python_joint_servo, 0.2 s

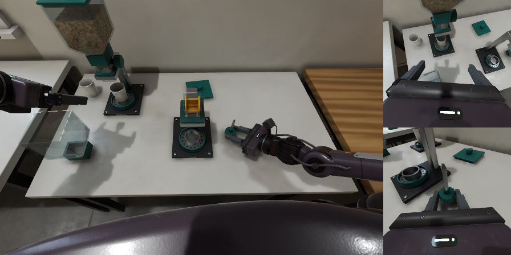R joints 43 85 -97 120 17 4 -123, 434 -209 29, 67 61 -43, 68 -74 0, 40. L joints 56 88 -33 130 -70 3 -73, 473 275 267, 57 -29 -77, -46 -89 0, 110. Torso joints 670. Base. Camera 123 -10 587, 54 -8 -84, -14 -99 0
right.servo_j([0.743, 1.488, -1.690, 2.093, 0.301, 0.078, -2.151])
right.gripper.move(0.040)
left.servo_j([0.977, 1.540, -0.582, 2.264, -1.214, 0.051, -1.267])
left.gripper.move(0.110)
torso.move(0.670)
base.move(0.000, 0.000, 0.000)

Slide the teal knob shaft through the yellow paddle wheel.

right.servo_j([0.817, 1.559, -1.620, 2.175, 0.115, 0.021, -2.138])
right.gripper.move(0.030)
